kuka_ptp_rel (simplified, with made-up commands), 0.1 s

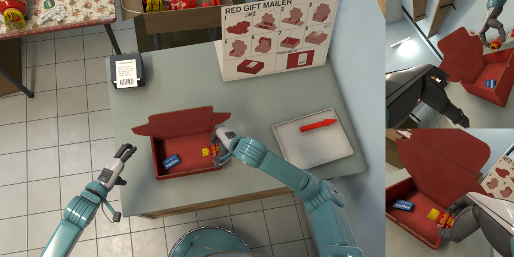R joints 42 23 -43 113 30 -92 58, 472 -73 922, -16 26 -95, 99 1 -16, 37, tips 15 19 124, 22 70 125, 4 70 125. L joints 12 60 -22 123 51 -33 16, 466 222 937, 28 -32 -91, -82 42 -40, 96, tips 15 12 123, 22 -106 124, 4 -106 125. Torso joints 324. Base. Camera 235 53 1952, 30 -6 -95, -18 -98 0

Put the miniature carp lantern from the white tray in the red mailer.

R: PTP_REL {A1 -0.12, A2 -1.93, A3 -1.42, A4 -2.07, A5 -1.81, A6 1.07, A7 0.50}
R: GRIP(22.0)
L: PTP_REL {A1 0.04, A2 -0.07, A3 -0.01, A4 0.03, A5 -0.08, A6 -0.10, A7 0.04}
